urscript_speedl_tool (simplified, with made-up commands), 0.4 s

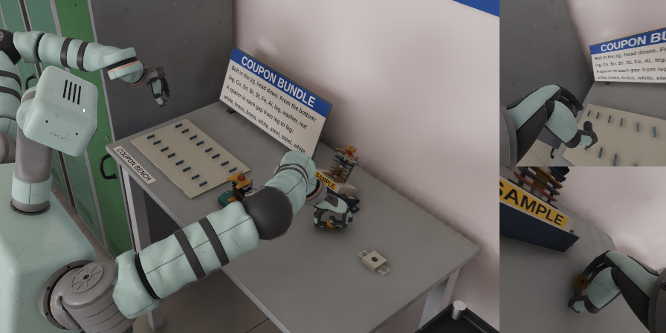R 193 940 981, 0 100 0, 100 0 -4, 12, tips 14 22 91, 14 55 92, 5 37 62. L -219 782 1299, 37 93 -1, -4 0 -100, 15, tips 14 -20 91, 14 -58 92, 5 -37 62. Base. Camera 937, 0 61 79, 100 0 0

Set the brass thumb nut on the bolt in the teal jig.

right: speedl(in_tool([0.000, 0.000, 0.000, 0.00, 0.00, 0.00]), a=5)
right: rq_move(255)
right: set_thumb([0.000, 0.007, -0.005])
right: set_index([0.002, -0.004, -0.007])
right: set_middle([0.000, 0.000, -0.008])
left: speedl(in_tool([0.000, 0.000, 0.000, 0.00, 0.00, 0.00]), a=5)
left: rq_move(208)
left: set_thumb([0.000, 0.000, 0.000])
left: set_index([0.000, 0.000, 0.000])
left: set_middle([0.000, 0.000, 0.000])
set_base([0.000, 0.000, 0.000])
